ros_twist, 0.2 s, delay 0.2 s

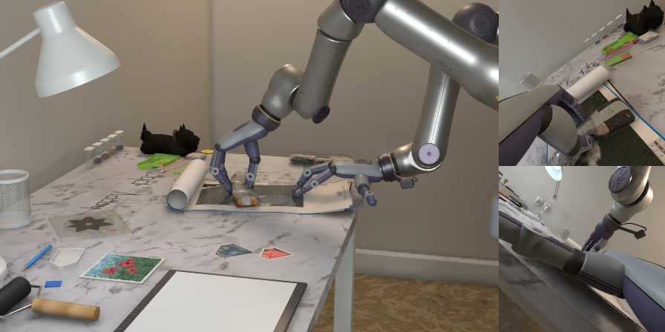R 474 266 718, 41 37 -83, 62 56 56, 100, tips 134 1 35, 29 117 137, 6 118 137, -18 116 134. L 618 388 768, 0 -1 -100, -77 -64 0, 27, tips 17 -28 138, 24 -71 138, 6 -71 138, -13 -67 135. Camera -645 1591 1284, 69 -68 -26, -70 -71 0

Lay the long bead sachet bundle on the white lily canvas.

right_twist: {linear: {x: 0.000, y: 0.000, z: 0.000}, angular: {x: 0.00, y: 0.00, z: 0.00}}
right_gripper: {position: 0.098}
right_thumb: {thumb_x: 0.000, thumb_y: 0.000, thumb_z: 0.000}
right_index: {index_x: 0.000, index_y: 0.000, index_z: 0.000}
right_middle: {middle_x: 0.000, middle_y: 0.000, middle_z: 0.000}
right_ring: {ring_x: 0.000, ring_y: 0.000, ring_z: 0.000}
left_twist: {linear: {x: 0.002, y: 0.006, z: -0.003}, angular: {x: 0.00, y: 0.00, z: 0.00}}
left_gripper: {position: 0.061}
left_thumb: {thumb_x: -0.003, thumb_y: 0.015, thumb_z: -0.003}
left_index: {index_x: 0.001, index_y: 0.001, index_z: -0.005}
left_middle: {middle_x: 0.000, middle_y: -0.011, middle_z: -0.003}
left_ring: {ring_x: 0.000, ring_y: 0.000, ring_z: 0.000}
